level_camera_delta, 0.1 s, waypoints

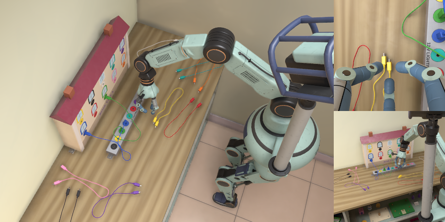R -10 1516 864, 9 92 -38, -59 36 73, 25, tips 0 -20 146, 18 10 146, -18 10 147. Base. Camera 2420, 4 87 49, 100 -4 0

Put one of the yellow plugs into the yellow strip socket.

R527524531474568484500t500500500i501501500m500500500 B500500500
